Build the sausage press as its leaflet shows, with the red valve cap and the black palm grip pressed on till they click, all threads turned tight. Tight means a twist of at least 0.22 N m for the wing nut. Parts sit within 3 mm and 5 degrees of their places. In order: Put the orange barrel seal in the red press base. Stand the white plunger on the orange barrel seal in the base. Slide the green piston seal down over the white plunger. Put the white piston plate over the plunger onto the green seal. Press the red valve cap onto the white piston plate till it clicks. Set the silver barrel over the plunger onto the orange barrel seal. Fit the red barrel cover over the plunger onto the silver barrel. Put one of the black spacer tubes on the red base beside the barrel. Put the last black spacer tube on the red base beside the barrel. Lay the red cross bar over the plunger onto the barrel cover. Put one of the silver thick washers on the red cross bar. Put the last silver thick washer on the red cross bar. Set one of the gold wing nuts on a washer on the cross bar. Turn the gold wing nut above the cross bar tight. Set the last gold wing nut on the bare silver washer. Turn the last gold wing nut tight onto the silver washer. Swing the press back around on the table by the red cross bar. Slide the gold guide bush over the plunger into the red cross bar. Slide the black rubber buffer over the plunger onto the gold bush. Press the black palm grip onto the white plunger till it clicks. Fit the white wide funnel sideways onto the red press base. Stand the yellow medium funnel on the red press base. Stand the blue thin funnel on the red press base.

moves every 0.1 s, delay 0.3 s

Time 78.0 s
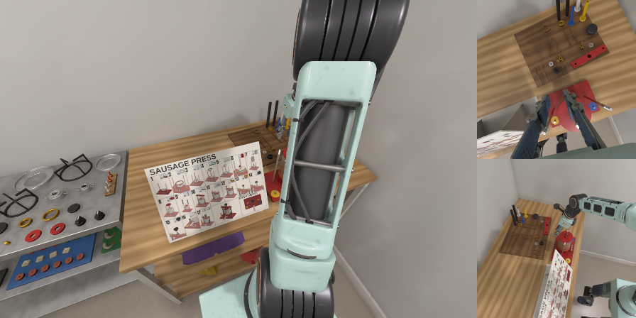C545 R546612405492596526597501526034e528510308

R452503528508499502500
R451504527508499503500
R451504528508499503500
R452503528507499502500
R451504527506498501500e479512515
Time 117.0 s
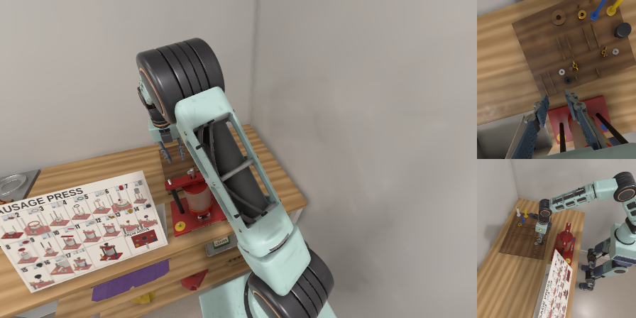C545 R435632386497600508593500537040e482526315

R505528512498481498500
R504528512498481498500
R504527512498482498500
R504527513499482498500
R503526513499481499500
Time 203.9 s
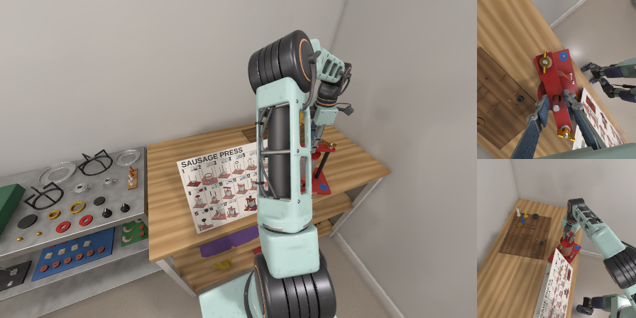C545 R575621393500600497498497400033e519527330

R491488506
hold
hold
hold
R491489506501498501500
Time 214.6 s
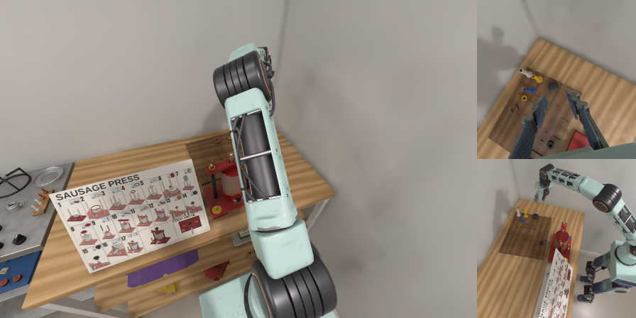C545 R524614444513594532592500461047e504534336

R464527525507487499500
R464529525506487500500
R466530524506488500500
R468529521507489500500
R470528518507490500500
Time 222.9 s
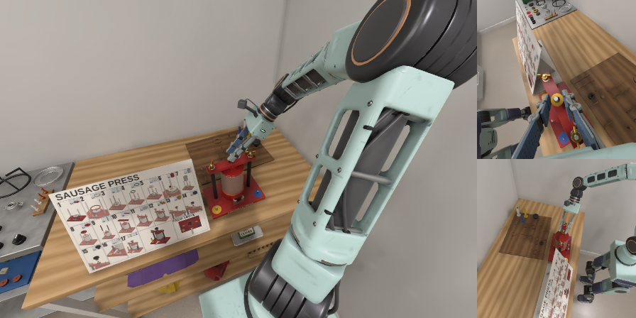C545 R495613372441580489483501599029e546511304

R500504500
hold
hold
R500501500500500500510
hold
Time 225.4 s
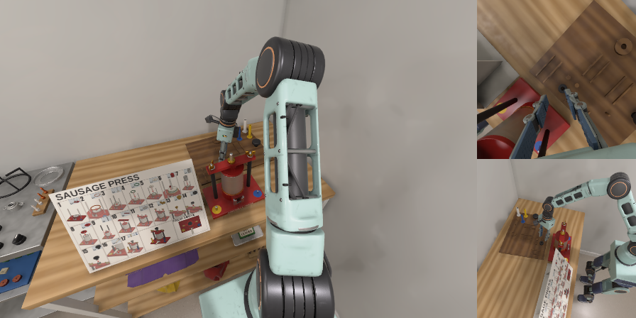C545 R482647402486599501512501599042e522527332

R500518504500503496500
R501507501
hold
hold
R500500500
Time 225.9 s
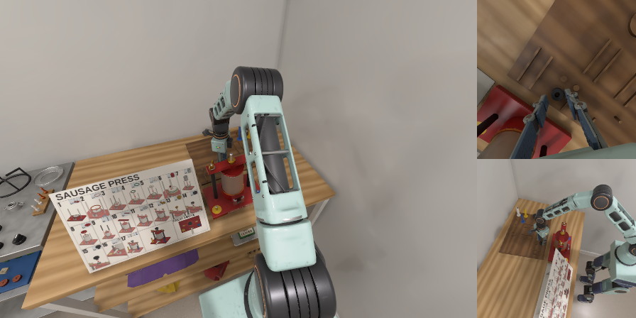C545 R481663406499600499521501598042e510540342

R500501500
R500507501
R501513501500501499500
R501514501
R500509500500500500500
R500504500
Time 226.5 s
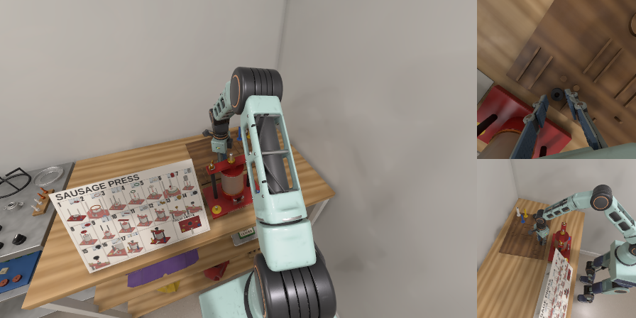C545 R481664406499600499521501598042e509541342

R500502500
R500501500
R500501500500500500485
R500500500
hold
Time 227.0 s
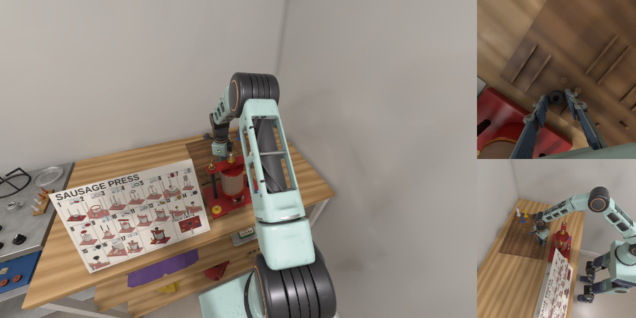C545 R481669406500600499522501598042e509544344

hold
hold
hold
R500489499500504499500
R499476497500508499500
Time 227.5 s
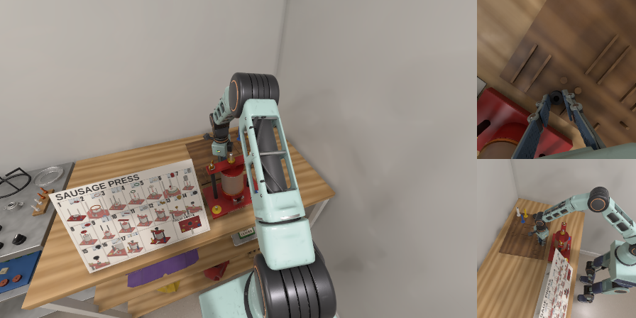C545 R481669406500600499522501598030e509544344

R498462494500512499500
R497455492500515500500
R497451490500517501500
R498451488499518501500
R499453486499518500500
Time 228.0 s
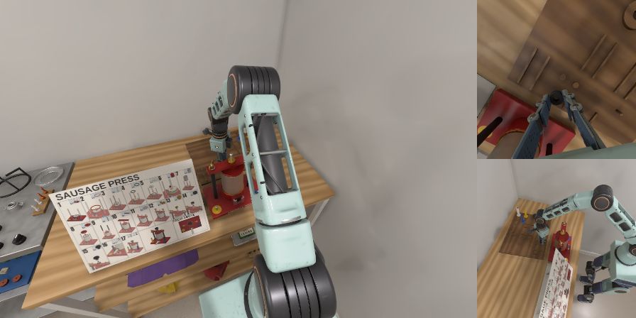C545 R481660405501600499532500595030e508538339

R500456485499518500500
R502458484499518500500
R505462483499518499500
R505462482499518499500
R507463479499518500500
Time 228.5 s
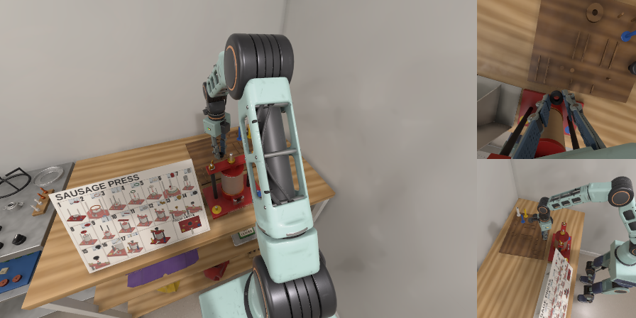C545 R480634398500600499562501579030e508523325

R512465476500518500500
R515468472500518500500
R518472468500517500500
R520479466499516500500
R518489472499512500500
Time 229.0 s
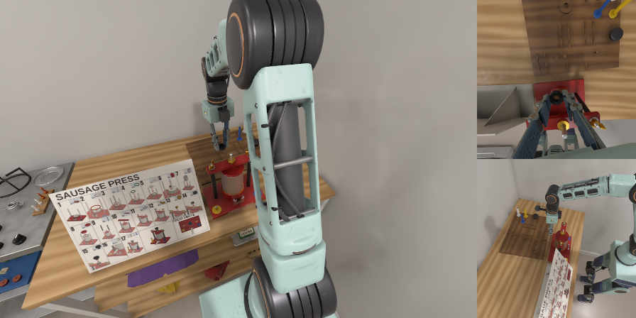C545 R483615389500600499583501556030e511512310

R513497481500507500500
R506500490500503500500
R502500497499501500500
hold
R500501501
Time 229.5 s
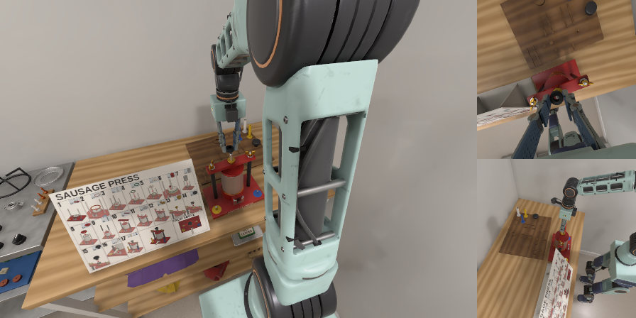C545 R493604372499600500595501531030e516504293

R500501500
R500505500500500499500
R501510501
R501511501
R501510500
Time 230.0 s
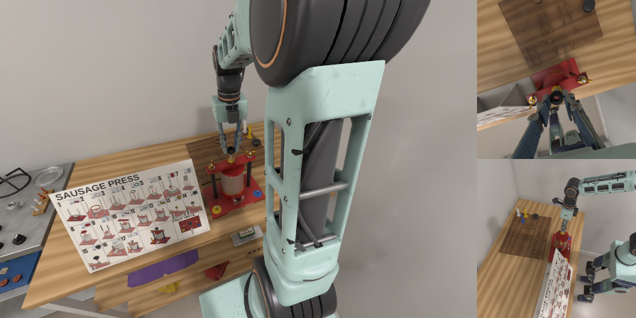C545 R494604372499600499595501530030e516504292

R500510500
R500512500
R500510501
R500509500501500500500
R500510500
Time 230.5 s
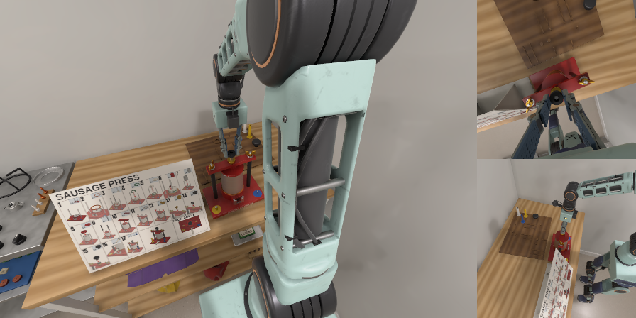C545 R494609372500600499595500530030e516505295

R500509500
R500505500
hold
hold
R500501500499500500510
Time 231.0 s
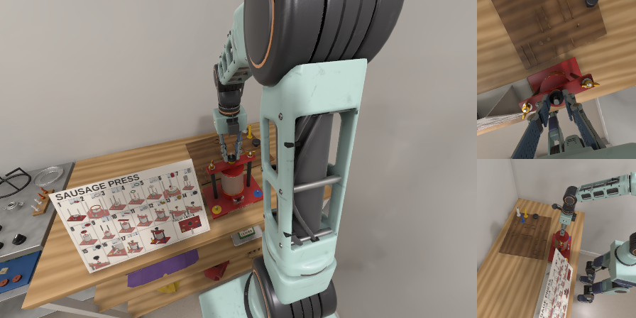C545 R494615372500600500595500530031e515505296

hold
R500501500500500500500
hold
R500494502
R501485507
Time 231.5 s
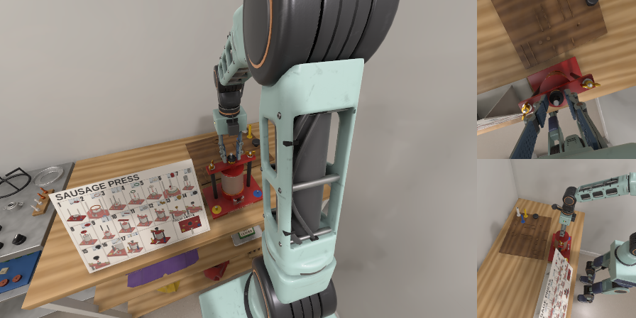C545 R494615372500600499595500530041e515506296

R503481519
R506483533501501500500
R510492543503502501500
R516502546505504502500
R519511544506505502527
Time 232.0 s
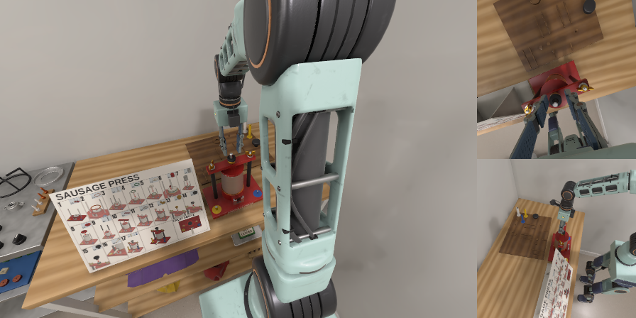C545 R495609378500600500595500530041e515506298

R520518543507505501500
R519523543507505501500
R518526542506505501500
R517529540506505501500
R516532539505505501500
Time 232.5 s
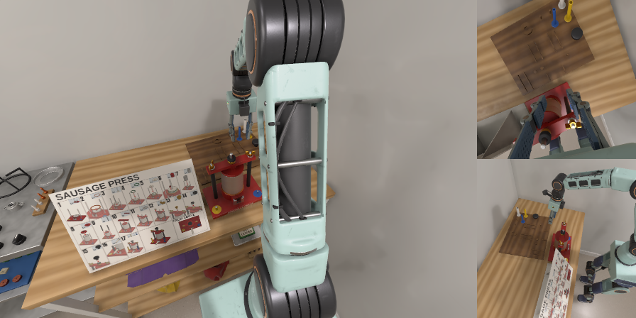C545 R502612399498600508597500523050e515512312

R515532537505504501500
R516532537505504500500
R516531537505503500500
R516532537506503500500
R516533537506503501500
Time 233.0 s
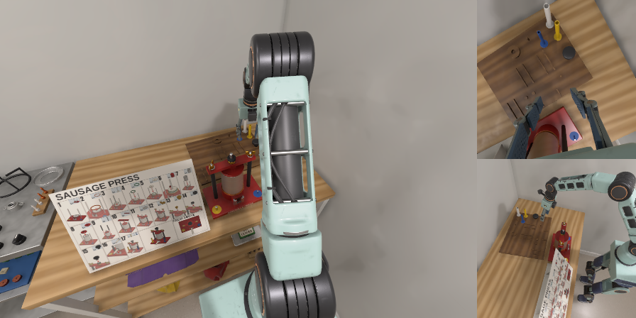C545 R511628421497599516599501514068e517524328

R516533538506503501500
R516531537506503500500
R516530534507503500500
R514525529506503500500
R511517521505502500500
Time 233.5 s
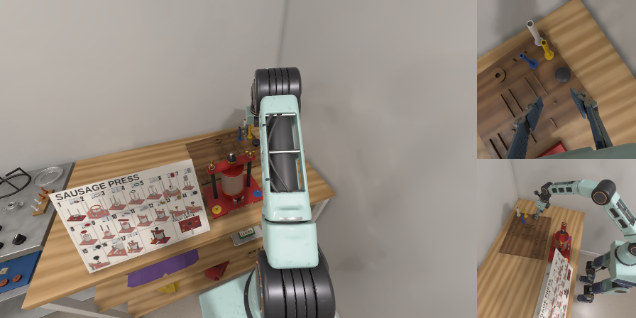C545 R520647443497597525600500508068e520541343

R507509513504501500500
R503504505
hold
hold
hold
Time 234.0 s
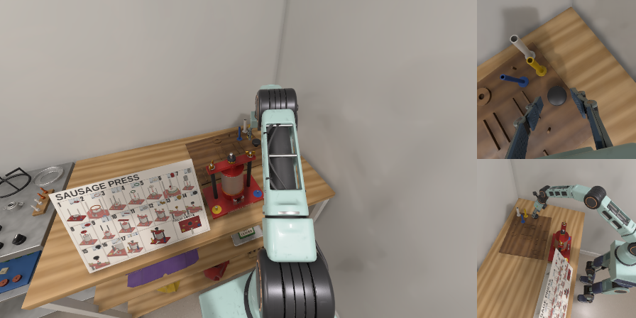C545 R526657454498594533600500505068e523555351

hold
R500509501
R499517501
R499519501
R499513501
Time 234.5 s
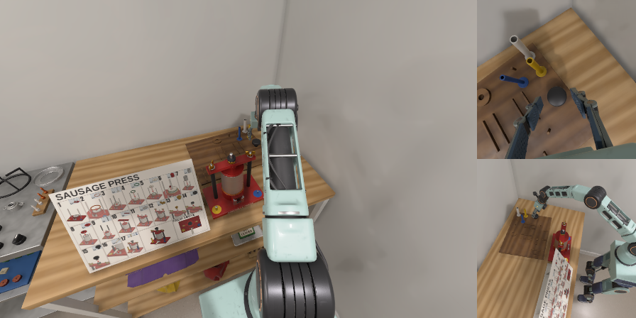C545 R526657454498594533600500505068e523555351

R500506500
R500503500
hold
R500500500501501500473
hold
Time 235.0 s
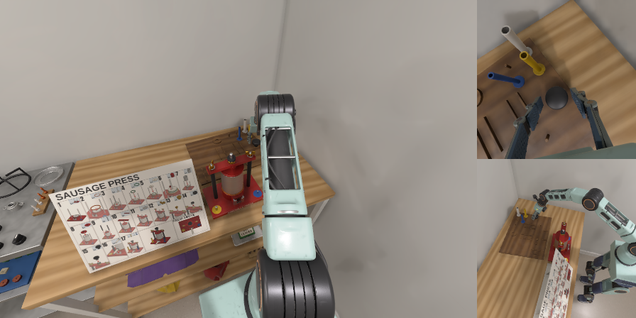C545 R526664455498594533600500505068e523559352

R500500500500500500500
hold
hold
hold
hold
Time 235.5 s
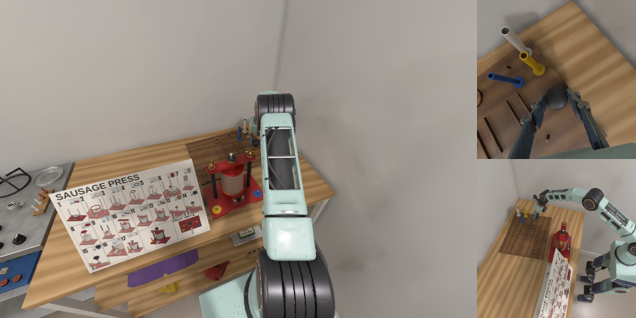C545 R526664455499594534600500504050e523559352

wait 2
R499489497500496500500
R496477493500491500500
R494465487500487500500
R492462481499483500500
R490463477499481500500
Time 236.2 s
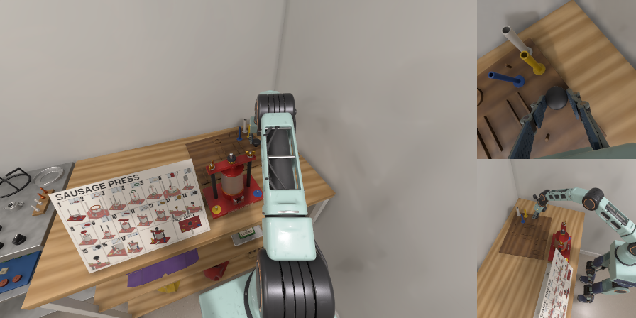C545 R526663454498594534600500506049e524557351

R489467473499481501500
R488469470499481501500
R488471468499482500500
R487472467499482500500
R487472467498481500500
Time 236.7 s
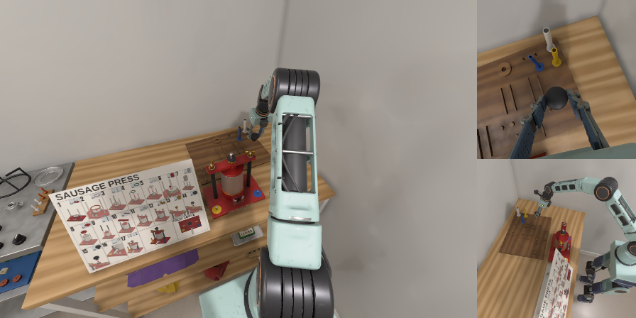C545 R522646445489594532594500533049e530540342

R487472467498480500500
R487472467499481500500
R486473468499482500500
R486473468499481500500
R485474468499481500500
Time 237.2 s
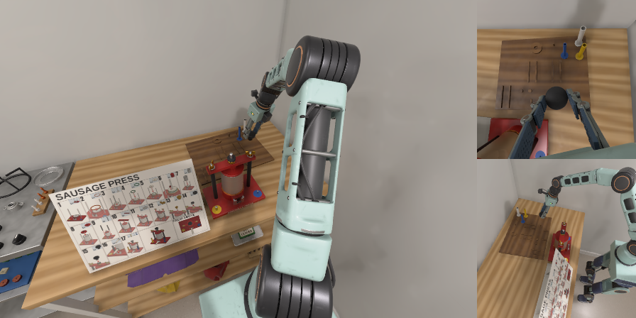C545 R515630428479594526577500563049e535525329

R486475468499481500500
R487477468499481500500
R487477467499481500500
R488478466499482500500
R489479465499481500500
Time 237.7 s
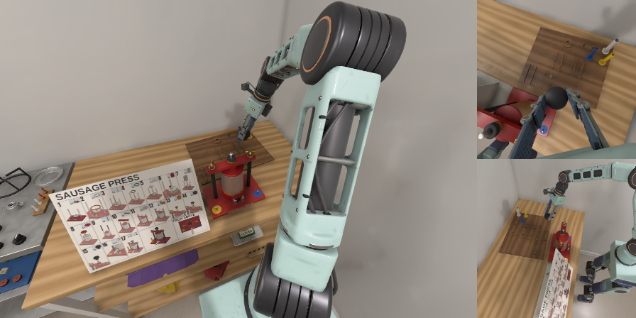C545 R507614409471594516548500588049e536516316

R489481465499481501500
R489484464499482501500
R488488463499481501500
R488492464500482501500
R490497470499485501500
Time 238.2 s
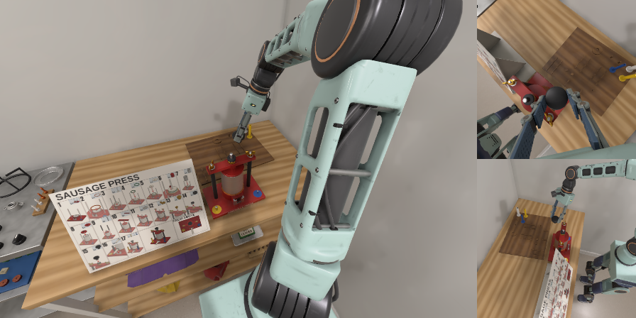C545 R501602390468595505514500599049e535509304

R492499478499489501500
R496500489499494501500
R499501496
hold
hold
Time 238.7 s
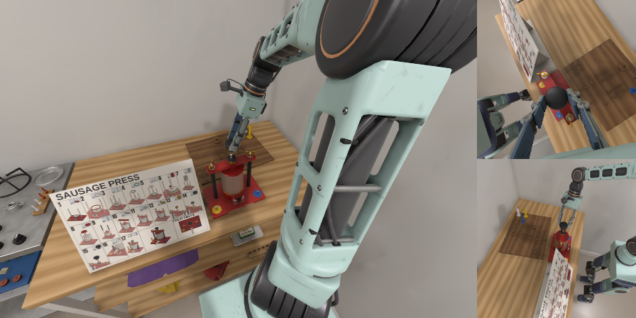C545 R495599373466594495485500599049e532505294

R500504501
R500508501
R500509501
R500509500501500500500
R500508499
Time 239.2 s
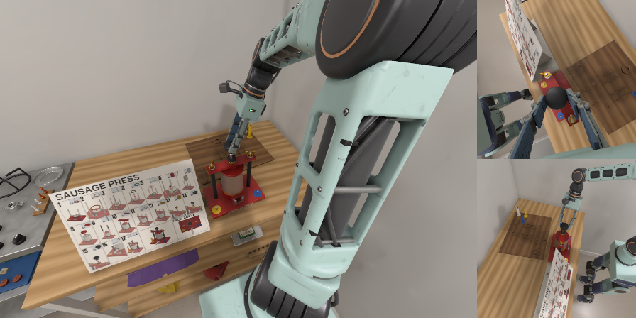C545 R495599372466594494483501599049e532505294

R500507500
R500508500
R500508500
R500504500
hold
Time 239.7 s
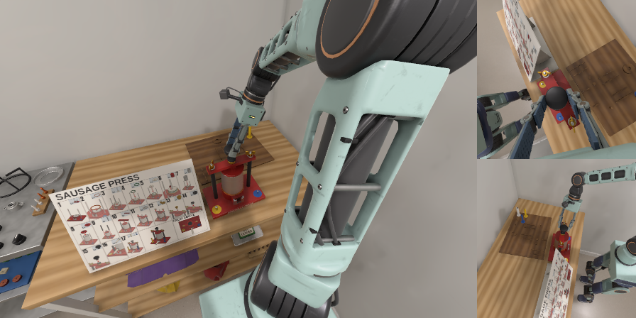C545 R495604372466594494483500599049e532505295

hold
R500508500
R500511500
R500514500
R500516500
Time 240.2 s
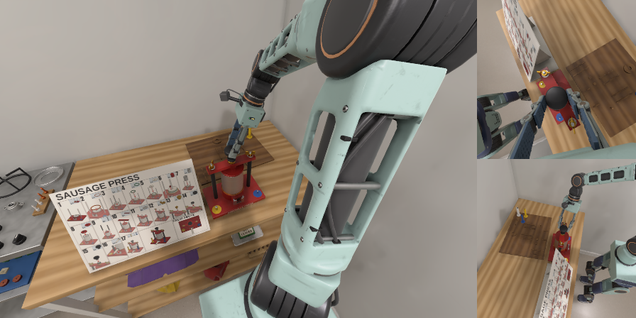C545 R495605372465594494483500599049e532505296

R500517500
hold
hold
R500512500
R500508500
R500504500
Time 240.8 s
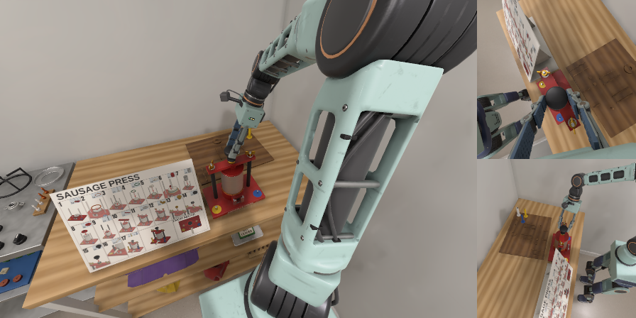C545 R495605373465594494483500599049e533506298

R500500500
R500497500
R500494500
hold
hold
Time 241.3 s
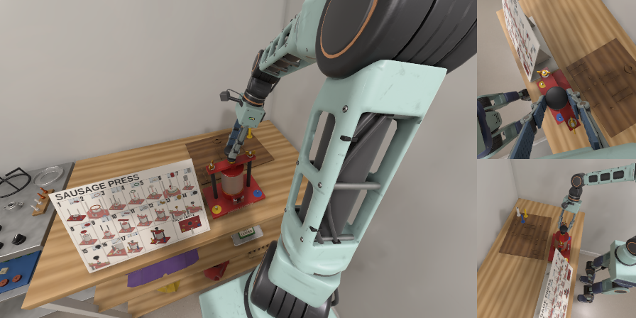C545 R495605372465594494483500599049e533505296

hold
R500502500
R500505500500500500511
R501505500
hold
hold
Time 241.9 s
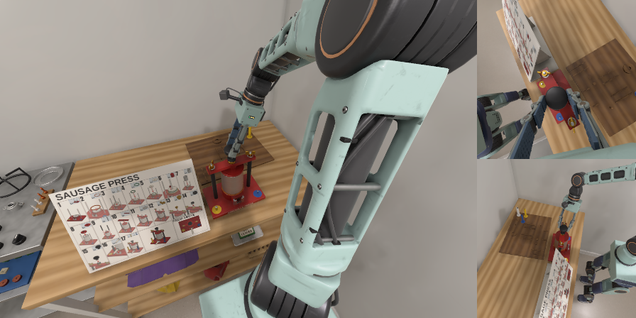C545 R495604372466594494483500599049e532505295

R500498500
R501489502500501501500
R504479506499504502500
R509475515499509504500
R513476525499513506500
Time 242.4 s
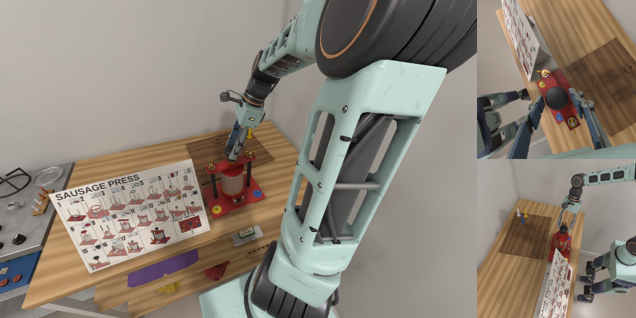C545 R495605372466594494483500599061e532505296

R516483536500515507500
R515492542500516508500
R512501546501516508500
R510508548502517507476
R508513548502517506500
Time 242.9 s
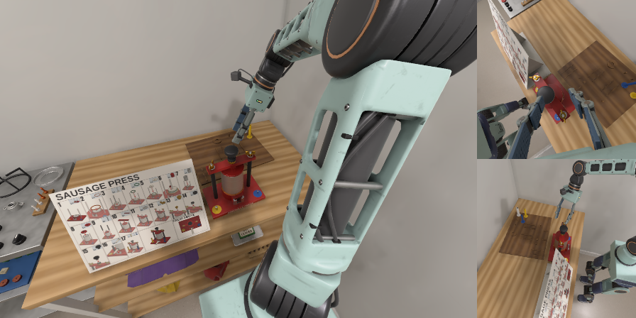C545 R500594383458591500501500600060e535506298

R505516548502517506500
R505518547503517506500
R504520547504518505500
R504521547504518505500
R503522547504518505500
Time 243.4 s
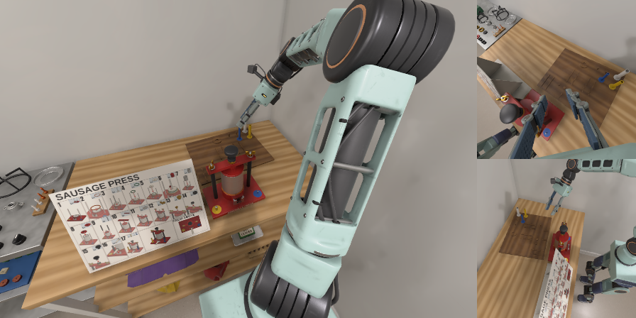C545 R505598408449585516531501595040e542514312

R503522547504518504500
R503522545504517504500
R503523546505517504500
R504525547506518504500
R503525546506518503500
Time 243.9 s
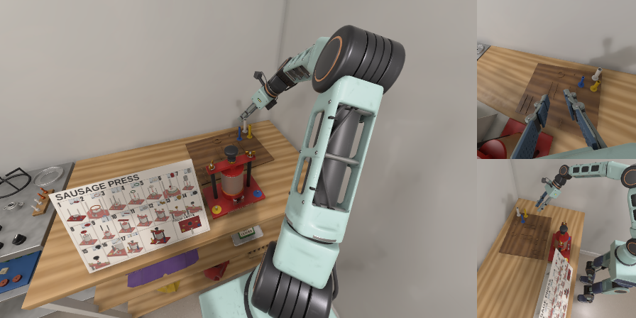C545 R507609433450579536560501580036e544524325

R502524545506518503500
R502525546506518503500
R503527546506517503500
R502528545507517503500
R502528544507517502500
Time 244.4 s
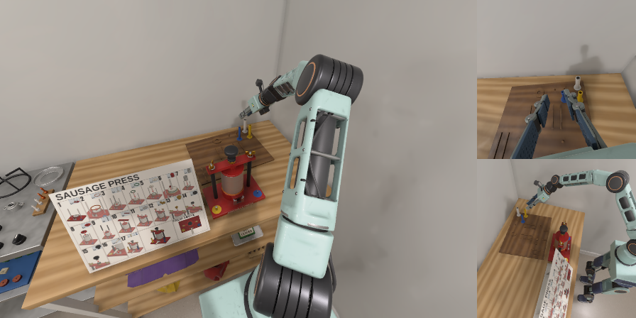C545 R509623458459571557582501557036e542537338

R502526541507516501500
R500524538507515501500
R500519529506512501500
R498513520505508501500
R499506511
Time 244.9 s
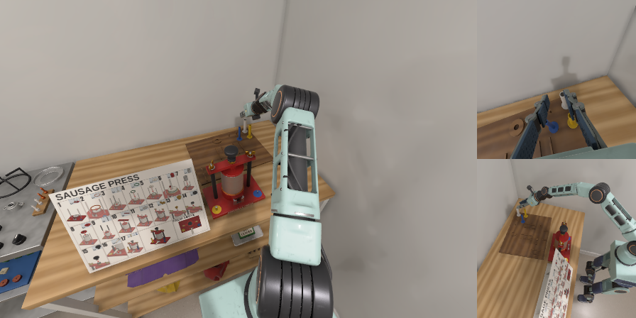C545 R511638482476563574595501530036e533556351

hold
R500500500501501499500
hold
R499500500500500500500
R500500500
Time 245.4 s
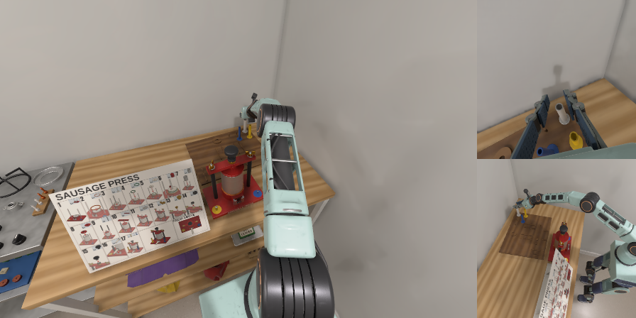C545 R510644491485558580598501518036e525567355

hold
R500501499
R500508499
R500516499
R499521499
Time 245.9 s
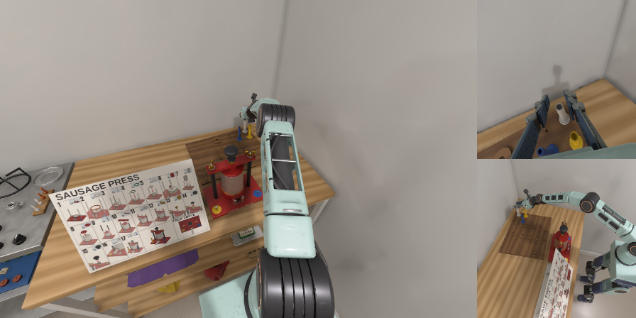C545 R510644491485558580598501517036e525567355

R499520500
R501516500
R501511501
R500505500
R499502500
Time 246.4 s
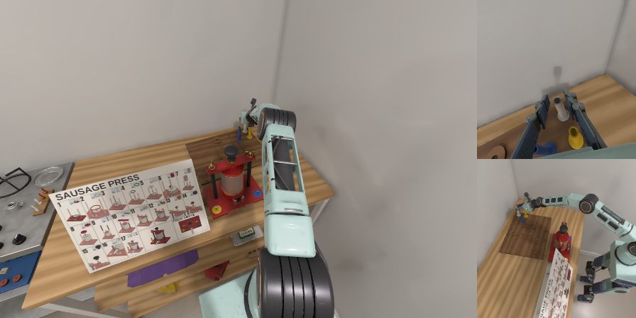C545 R510652491485558580598500517036e527572356

hold
hold
R500500500500500500476
hold
hold
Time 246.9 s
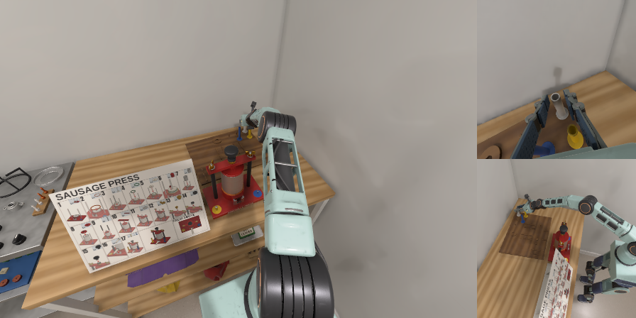C545 R510655491485558580598501517036e527574356

hold
hold
hold
hold
hold
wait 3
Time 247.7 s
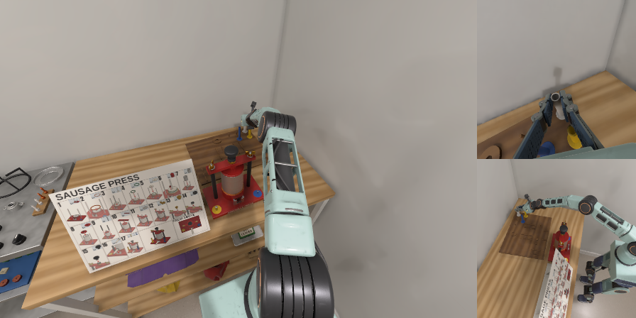C545 R510655491485558580598501517019e527574357

hold
R501489499499501500500
R504476497498503500500
R507462496496505500500
R509455494494506499500
R511451491493509499500
R513451487493511499500
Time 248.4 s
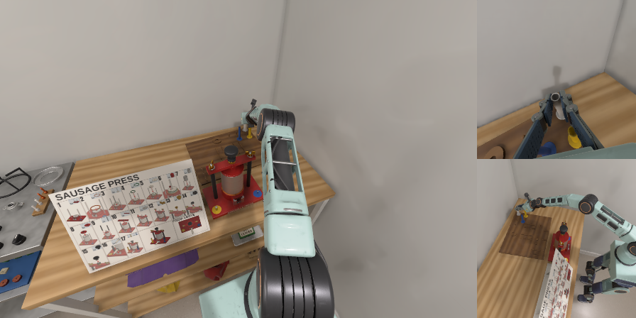C545 R510652490486558580599501517018e525570355

R515455481492513500500
R516461476490516500500
R516469473490517500500
R516474471491517501500
R517480469491517502500
